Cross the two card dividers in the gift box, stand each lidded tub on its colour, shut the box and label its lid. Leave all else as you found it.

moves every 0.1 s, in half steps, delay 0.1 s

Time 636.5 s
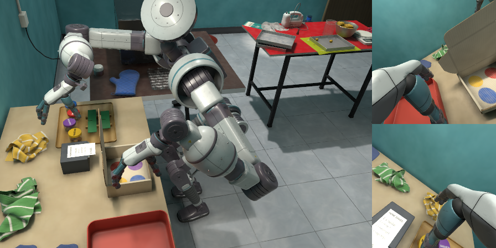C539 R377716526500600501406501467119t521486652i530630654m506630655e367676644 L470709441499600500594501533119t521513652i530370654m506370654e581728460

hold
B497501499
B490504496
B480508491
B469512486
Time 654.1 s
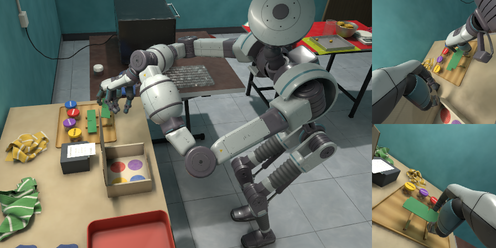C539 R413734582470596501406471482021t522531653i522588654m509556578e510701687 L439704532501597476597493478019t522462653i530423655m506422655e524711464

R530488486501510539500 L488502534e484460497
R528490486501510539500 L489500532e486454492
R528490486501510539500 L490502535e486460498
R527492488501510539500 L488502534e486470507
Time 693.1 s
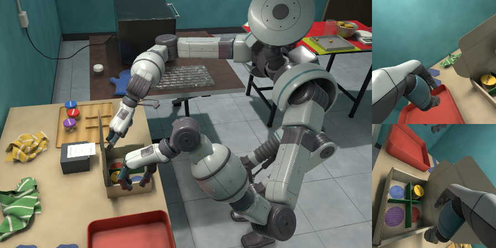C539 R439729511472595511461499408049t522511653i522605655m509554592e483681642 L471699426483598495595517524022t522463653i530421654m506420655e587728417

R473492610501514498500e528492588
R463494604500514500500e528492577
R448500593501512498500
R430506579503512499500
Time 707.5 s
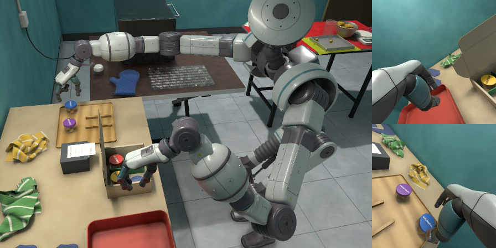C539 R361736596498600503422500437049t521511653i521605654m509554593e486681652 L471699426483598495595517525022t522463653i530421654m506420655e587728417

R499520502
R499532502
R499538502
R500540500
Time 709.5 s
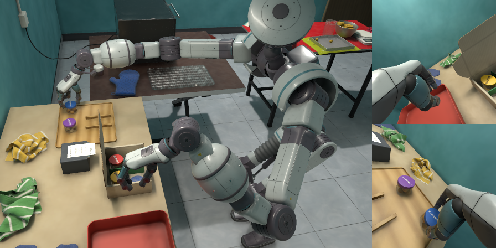C539 R360748596498600503422500437035t521520653i521595654m509554585e486687650 L471699426483598495595517525022t522463653i530421654m506420655e587728417

R500492500m500500496
R500480500
R500454500
R503432499m500501498e499468513
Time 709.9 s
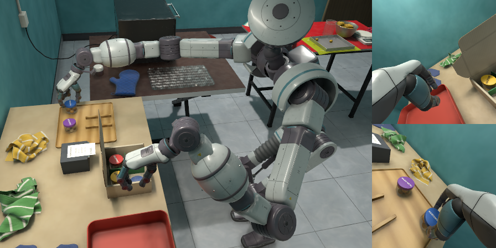C539 R360745596498600503422500437035t521520653i521595654m509554581e486686650 L471699426483599495595517525022t522463653i530421654m506420655e587728417

R514420488499498502500e500458526
R530426476500496500500e507464534
R550450458500494500500
R567474444500492500500
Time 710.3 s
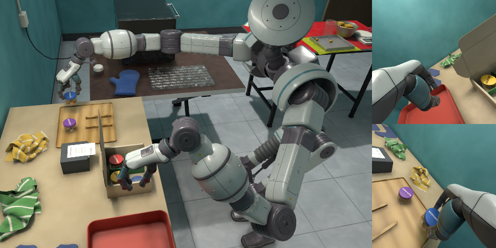C539 R364730593497600503423500436035t521520653i521595654m509555580e487679655 L471699426483598495595517524022t522463653i530421654m506420655e587728417

R580492434500490500500
R586496430501488498500
R589498429499488497500e514502530
R589500429499488497500e511500524
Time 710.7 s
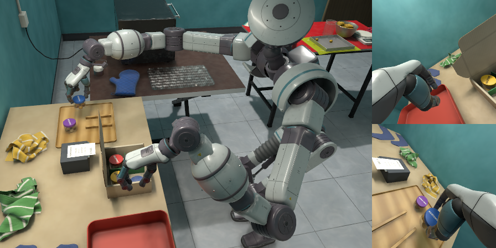C539 R381728580497600503428500430035t521520653i521595654m509555580e490680664 L471699426483598495595517524022t522463653i530421654m506420655e587728417

R587498428498488499500e509500519
R588500426499488497500e506504511
R588500426499488497500e504504506
R588500426499488497500e503504503
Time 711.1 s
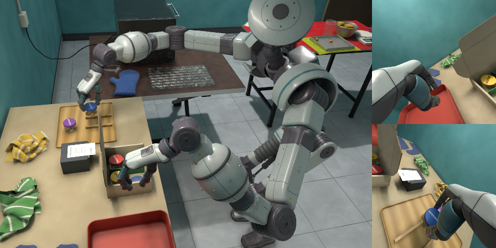C539 R397728567496600503433500426035t521520653i521595654m509555580e492680668 L471699426483598495595517524022t522463653i530421654m506420655e587728417

R587496428498490499500e500502500
R587498428500490500500e498502495
R587498428501488498500e496504490
R588498426499488497500e492502483
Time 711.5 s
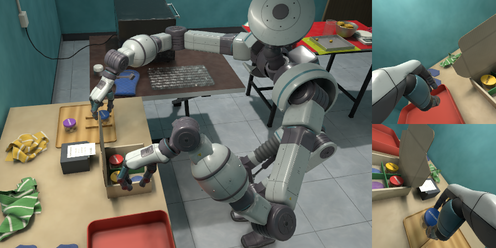C539 R417728551496600503440500420035t521520653i521595654m509555580e493680668 L471699426483599495595517524022t522463653i530421654m506420655e587728417

R584500425499490497500e490504478
R577500422500490500500e485502468
R569500414500488500500e480504455
R563500407499488497500e477506442
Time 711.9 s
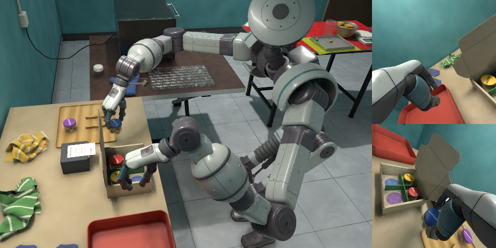C539 R434728535496600502446500416035t521520653i521595654m509555580e490681664 L471699426483598495595517525022t522463653i530421654m506420655e587728417

R558502403499488497500e475504435
R555502402500490500500
R555502402500490500500
R556502400498488499500
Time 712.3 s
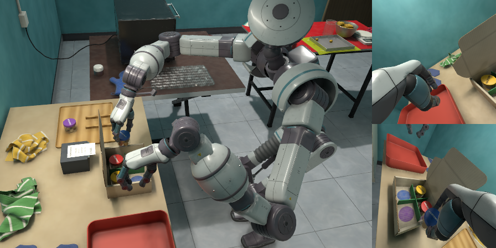C539 R444728518497600502452500412035t521520653i521595654m509555580e486682651 L471699426484599495595517525022t522463653i530421654m506420655e587728417

R554502399498488499500e482502421
R553504401500490500500t502510499m500501499
R551500406499490502500
R550502413500490500500
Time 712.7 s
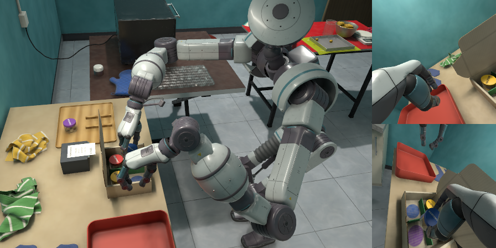C539 R457729495497600502460500408035t521520653i521595654m509556579e482683634 L471699426484599495595517525022t522463653i530421654m506420655e587728417

R537500433500492500500e495500441
R525500456e497496462
R510498481497498501500
R505500493
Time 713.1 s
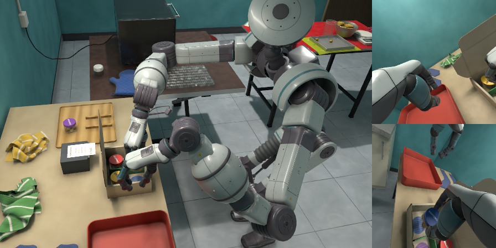C539 R464729482497600502464501407036t522520653i521595654m509556579e480683621 L471699426483599495595517525022t522463653i530421654m506420655e587728417

hold
hold
hold
hold
hold
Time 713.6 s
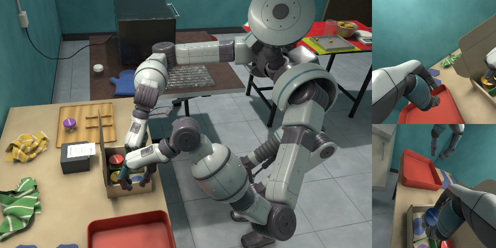C539 R464729482497600501465500406036t522520653i521595654m509556579e480683621 L471699426483598495595517525022t522463653i530421654m506420655e587728417

R498506499500496500500
R500514496500492500500
R500528494502490501500
R500542494502490501500
R499554497501492498500
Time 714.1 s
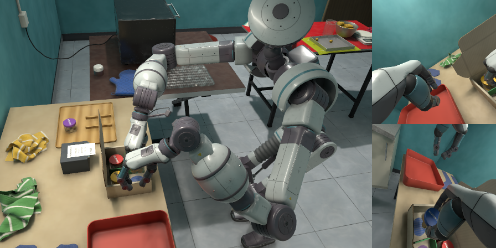C539 R464732481496600501469500405036t522520653i521595654m509556579e481685620 L471699426483598495595517525022t522463653i530421654m506420655e587728417

R498556499
R500552500e504522502
R500544500499500502500
R500532500
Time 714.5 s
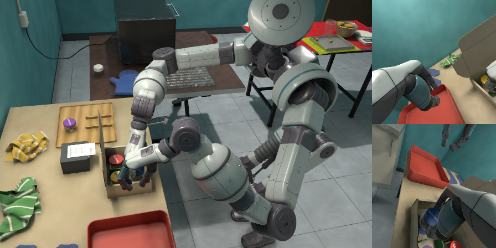C539 R464743481497600501472501404036t522520653i521595654m509556579e482691619 L471699426483598495595517524022t522463653i530421654m506420655e587728417

R500522500
R500514500t500509499
R500510500
hold
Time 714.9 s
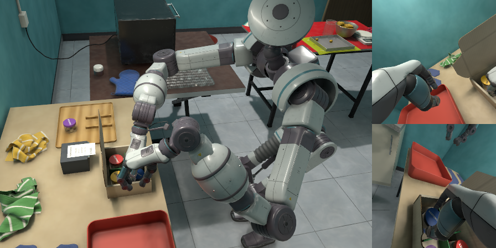C539 R464748481496600501472500404036t522520653i521595654m509556579e482693620 L471699426483598495595517525022t522463653i530421654m506420655e587728417

hold
hold
R500500500
hold
hold
hold
R500500500
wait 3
Rt500509499
Rt500504500i501496500
Rt500499500i500501500
hold
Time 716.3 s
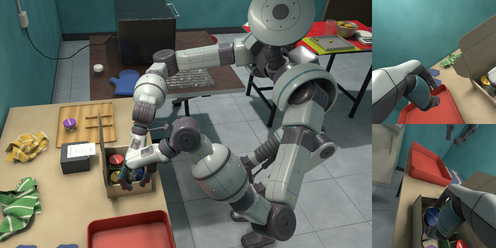C539 R464748481496600501472500404037t522519653i522596654m509556579e482693620 L471699426483598495595517525022t522463653i530421654m506420655e587728417

Rt500499500
Ri500501500
Rt500498500
Rt500497500i500503500
hold
Rm500499505
Ri500501500m500500507
R500502500i500501500m500500507
R500504500m500500507
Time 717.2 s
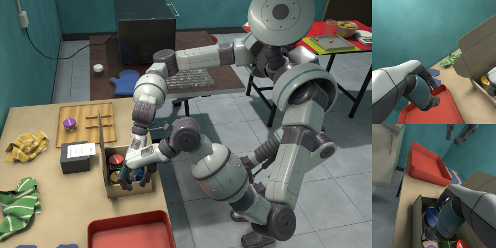C539 R464748481496600501472500404042t522515653i521599654m509555583e482693620 L471699426483598495595517525022t522463653i530421654m506420655e587728417

R500498500m500499506
R498486499m500499506
R497464501
R498442504
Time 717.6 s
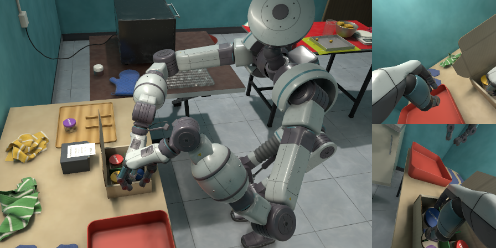C539 R464747481496600501472500404042t522515653i521600654m509555591e482693620 L471699426483598495595517525022t522463653i530421654m506420655e587728417

R493432517t500497500i500504500
R483434536500502500500t500496500i500505500e494460530
R467450562501506498500t500496500e498466551
R455470585501506498500e504480571
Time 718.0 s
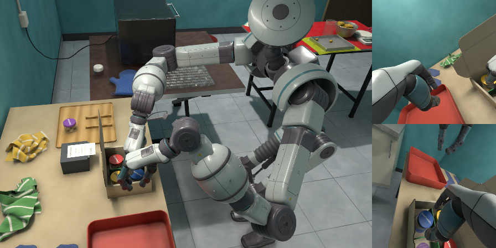C539 R462735484496600501472500404046t522513653i521603654m509554593e481687623 L472699426483598495595517525022t522463653i530421654m506420655e587728417

R447486599501508498500e511492583
R445490605500508500500e515490589
R444490602500508500500
R443488604500508500500
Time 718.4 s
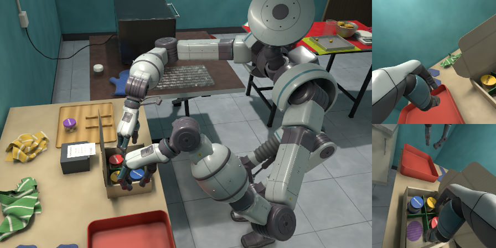C539 R452730503497600501467500406049t521511653i521605654m509554593e483684639 L471699426483598495595517524022t522463653i530421654m506420655e587728417

R446492603501508498500
R445492605500508500500e523492573
R439492598502506501500e521484563
R431494590502508501500
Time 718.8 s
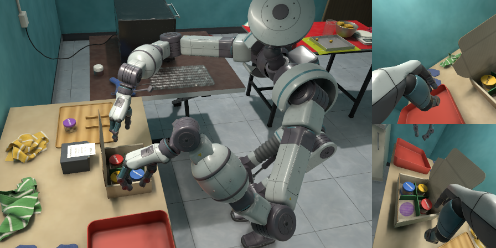C539 R440728524497600501462500408049t521511653i521605654m509554593e487683656 L471699426483598495595517524022t522463653i530421654m506420655e587728417

R419502572501508498500
R406510558501508498500
R394514544502508501500
R390514538502508501500e490500476
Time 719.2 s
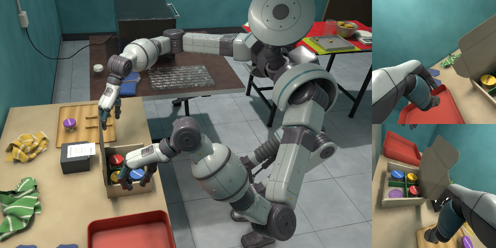C539 R424728540497600501457500410049t521511653i521605654m509554593e490682662 L472699426483598495595517524022t522463653i530421654m506420655e587728417

R391516536500508500500e487498469
R389516537499508502500e487500464
R389516537501508503500e485502454
R389516537501508503500e483502447
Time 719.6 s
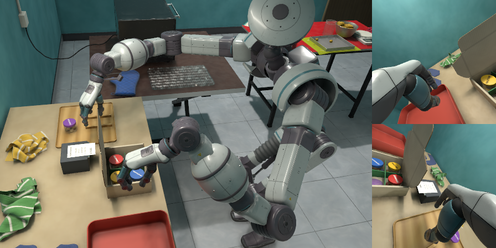C539 R402731548498600501452500412049t521511653i521605654m509554593e487683656 L471699426483598495595517525022t522463653i530421654m506420655e587728417

R392516535501508503500e482498440
R396514534501508503500
R415512527501506503500
R440508518501504503500
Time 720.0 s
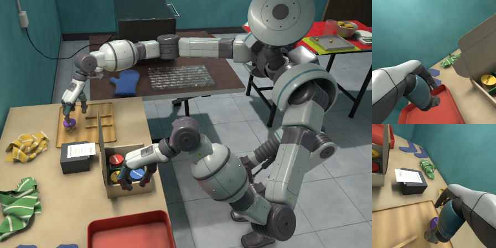C539 R379735556498600502448500415049t521511653i521605654m509554593e484683643 L471699426483598495595517525022t522463653i530421654m506420655e587728417

R467506510
R485500505501502503500
hold
hold
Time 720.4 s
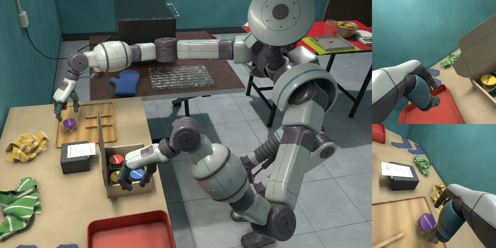C539 R371736559498600502446500416049t521511653i521605654m509554593e482682635 L471699426483598495595517525022t522463653i530421654m506420655e587728417

hold
hold
hold
R500510500
R500520500
